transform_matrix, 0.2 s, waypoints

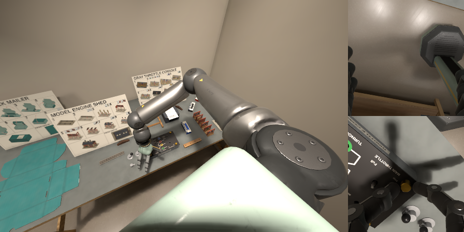R 440 -88 58, 1 -1 -100, -61 80 -1, 16, tips 0 -17 145, 23 90 139, 0 17 146, -23 88 140. L 317 484 384, 0 0 -100, 0 -100 0, 126, tips 0 76 145, 23 -74 147, 0 -74 147, -23 -74 147. Base. Head -34 49. Camera 119 -43 739, 54 -37 -75, -57 -82 0
right matrix: -0.796 -0.605 0.007 0.440 -0.605 0.796 -0.008 -0.088 0.000 -0.010 -1.000 0.058; gripper: 0.016; thumb: 0.000 -0.017 0.145; index: 0.023 0.090 0.139; middle: 0.000 0.017 0.146; ring: -0.023 0.088 0.140
left matrix: 1.000 0.000 -0.002 0.317 0.000 -1.000 -0.002 0.484 -0.002 0.002 -1.000 0.384; gripper: 0.126; thumb: 0.000 0.076 0.145; index: 0.023 -0.074 0.147; middle: 0.000 -0.074 0.147; ring: -0.023 -0.074 0.147
base: 0.000 0.000 0.000
head: -0.602 0.851

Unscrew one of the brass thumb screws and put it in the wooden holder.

right matrix: -0.956 0.292 0.004 0.439 0.292 0.956 -0.011 -0.088 -0.007 -0.009 -1.000 0.058; gripper: 0.014; thumb: 0.000 -0.015 0.145; index: 0.023 0.103 0.129; middle: 0.000 0.014 0.147; ring: -0.023 0.102 0.129
left matrix: 1.000 0.000 -0.001 0.317 0.000 -1.000 -0.001 0.484 -0.001 0.001 -1.000 0.384
